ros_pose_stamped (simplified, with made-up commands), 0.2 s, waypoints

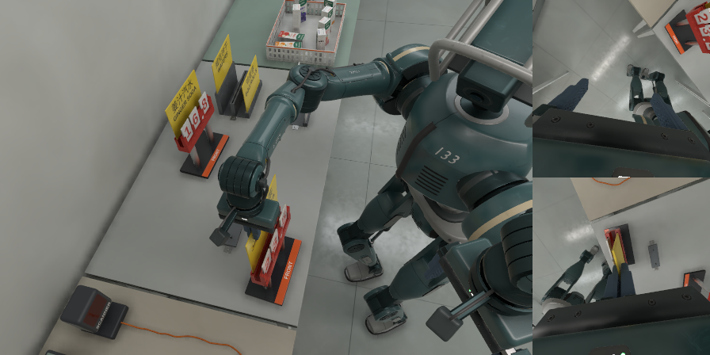R 528 57 1141, 0 0 -100, 83 -57 0, 2. L 297 340 1308, 0 0 -100, 0 -100 0, 110. Base. Camera 546 397 1822, -10 -57 -82, -96 26 -7
right_pose: {position: {x: 0.5285, y: 0.0568, z: 1.1408}, orientation: {x: -0.885, y: -0.466, z: 0.002, w: 0.001}}
right_gripper: {position: 0.0022}
left_pose: {position: {x: 0.2970, y: 0.3396, z: 1.3078}, orientation: {x: 1.000, y: 0.000, z: 0.000, w: 0.000}}
left_gripper: {position: 0.1100}
base: {forward: 0.0000, left: 0.0000, turn_left: 0.000}

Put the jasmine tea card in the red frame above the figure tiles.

right_pose: {position: {x: 0.5279, y: 0.0572, z: 1.1363}, orientation: {x: -0.885, y: -0.466, z: -0.004, w: 0.001}}
right_gripper: {position: 0.0000}
left_pose: {position: {x: 0.2970, y: 0.3394, z: 1.3079}, orientation: {x: 1.000, y: 0.000, z: 0.000, w: 0.000}}
base: {forward: -0.0003, left: -0.0002, turn_left: 0.000}
